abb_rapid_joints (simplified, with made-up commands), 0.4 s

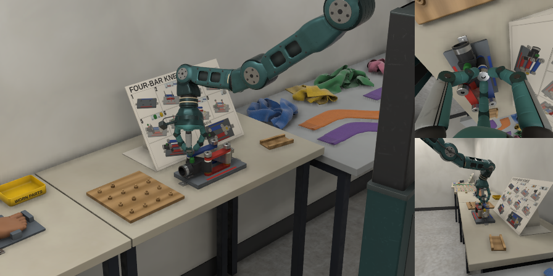R joints -3 43 40 26 -101 58, 575 53 99, 9 -13 -99, 58 -80 15, 20, tips 0 -19 152, 15 9 152, -16 9 151. Torso joints 832. Base. Camera -677 1552 1052, 56 -71 -42, -79 -62 -1
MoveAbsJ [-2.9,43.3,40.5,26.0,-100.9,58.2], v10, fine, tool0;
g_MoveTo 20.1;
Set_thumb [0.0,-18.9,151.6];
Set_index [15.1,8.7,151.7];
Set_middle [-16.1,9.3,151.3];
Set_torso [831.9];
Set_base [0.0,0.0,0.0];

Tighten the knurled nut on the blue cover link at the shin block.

MoveAbsJ [-2.3,36.3,54.1,30.6,-86.9,95.2], v150, fine, tool0;
g_MoveTo 5.1;
Set_thumb [0.0,-8.0,146.8];
Set_index [1.0,0.2,143.9];
Set_middle [-3.2,1.4,144.3];
Set_base [0.1,0.0,0.0];
